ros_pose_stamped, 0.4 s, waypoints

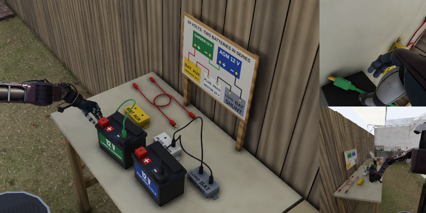R 567 -68 880, 27 -86 -43, 72 48 -50, 38, tips 12 14 104, 20 65 106, 5 64 105, -9 34 55, -18 33 50. Base. Camera 305 -1413 2115, 30 70 -65, 92 -40 0
pose: {position: {x: 0.5672, y: -0.0680, z: 0.8801}, orientation: {x: 0.282, y: 0.798, z: -0.427, w: 0.319}}
gripper: {position: 0.0380}
thumb: {thumb_x: 0.0121, thumb_y: 0.0141, thumb_z: 0.1043}
index: {index_x: 0.0202, index_y: 0.0649, index_z: 0.1055}
middle: {middle_x: 0.0049, middle_y: 0.0644, middle_z: 0.1049}
ring: {ring_x: -0.0085, ring_y: 0.0341, ring_z: 0.0552}
little: {little_x: -0.0182, little_y: 0.0326, little_z: 0.0499}
base: {forward: 0.0000, left: 0.0000, turn_left: 0.000}

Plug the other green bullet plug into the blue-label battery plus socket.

pose: {position: {x: 0.5675, y: -0.0724, z: 0.8607}, orientation: {x: 0.311, y: 0.757, z: -0.502, w: 0.281}}
gripper: {position: 0.0384}
thumb: {thumb_x: 0.0120, thumb_y: 0.0139, thumb_z: 0.1042}
index: {index_x: 0.0209, index_y: 0.0646, index_z: 0.1055}
middle: {middle_x: 0.0049, middle_y: 0.0643, middle_z: 0.1049}
ring: {ring_x: -0.0086, ring_y: 0.0344, ring_z: 0.0551}
little: {little_x: -0.0180, little_y: 0.0326, little_z: 0.0500}
